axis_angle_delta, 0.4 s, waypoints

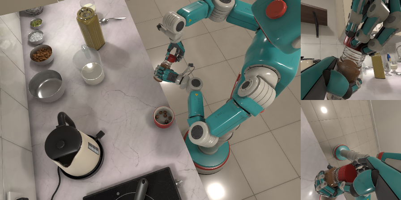R 352 67 1117, 17 54 -82, -52 -66 -54, 32, tips 10 11 82, 14 53 83, 3 54 82, -8 46 80, -18 48 72. L 386 91 1063, 83 -43 -37, -56 -56 -61, 13, tips 11 -15 79, 14 -39 80, 3 -38 81, -8 -43 79, -18 -50 72. Camera 182 581 1807, 21 -40 -89, -90 -44 -1

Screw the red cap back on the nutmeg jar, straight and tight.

right position: 0.3 0.3 -0.4; gripper: 1.7; thumb: 0.1 2.3 -0.7; index: -0.1 -1.5 -0.3; middle: 0.0 -0.7 -0.1; ring: 0.1 -0.2 0.0; little: 0.0 0.0 0.0
left position: 0.0 0.0 0.0; rotation: 0.78 0.63 0.00 0.1; gripper: 0.1; thumb: 0.6 -3.9 -2.4; index: -0.1 2.1 -1.0; middle: 0.0 0.6 -0.3; ring: 0.0 0.3 -0.1; little: 0.0 0.3 0.0
